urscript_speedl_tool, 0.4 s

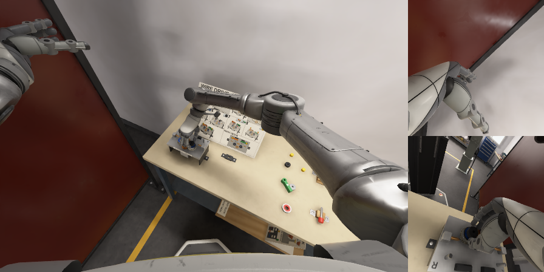R -61 653 477, 1 100 0, -68 0 -74, 30, tips 15 27 134, 26 73 135, 7 73 135, -11 43 71. L -314 146 404, 51 10 85, 85 7 -52, 104, tips 9 10 133, 25 -112 135, 6 -113 135, -11 -113 131. Base. Camera 780, 0 78 62, 100 0 0

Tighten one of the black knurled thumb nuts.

speedl(in_tool([-0.001, 0.003, 0.008, 0.00, 0.00, 0.00]), a=5) # right
rq_move(199) # right
set_thumb([0.002, 0.011, 0.000]) # right
set_index([0.000, -0.013, 0.000]) # right
set_middle([0.000, -0.014, 0.002]) # right
set_ring([0.000, 0.000, 0.000]) # right
speedl(in_tool([0.000, 0.000, 0.000, 0.00, 0.00, 0.00]), a=5) # left
rq_move(0) # left
set_thumb([0.000, 0.000, 0.000]) # left
set_index([0.000, 0.000, 0.000]) # left
set_middle([0.000, 0.000, 0.000]) # left
set_ring([0.000, 0.000, 0.000]) # left
set_base([0.000, 0.000, 0.000])
